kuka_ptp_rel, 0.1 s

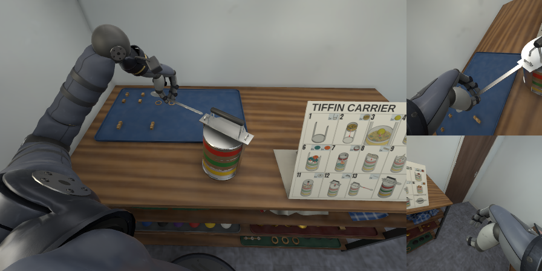R joints -43 48 113 129 86 -101 21, 208 -550 323, 35 -1 -94, 80 -52 30, 26, tips 15 26 124, 24 67 125, 6 67 125, -10 40 66, -21 39 59. L joints 23 60 8 123 65 -96 21, 464 366 201, 2 -3 -100, -99 11 -2, 5, tips 15 -38 124, 24 -57 125, 7 -57 125, -10 -43 56, -22 -42 50. Torso joints 623. Head 30 49. Camera 118 39 542, 57 33 -75, 50 -87 0

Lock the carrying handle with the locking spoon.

L: PTP_REL {A1 0.62, A2 0.14, A3 -0.90, A4 0.41, A5 -0.42, A6 -0.26, A7 0.43}
L: GRIP(0.0)
